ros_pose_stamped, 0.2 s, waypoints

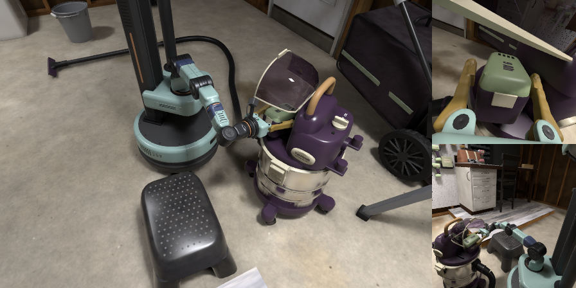R 479 -116 451, 58 80 -11, 81 -58 4, 96. Camera 508 -831 1038, -23 64 -73, 94 34 -1
pose: {position: {x: 0.4789, y: -0.1163, z: 0.4512}, orientation: {x: -0.656, y: -0.352, z: -0.601, w: 0.290}}
gripper: {position: 0.0964}

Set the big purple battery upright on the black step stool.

gripper: {position: 0.0604}
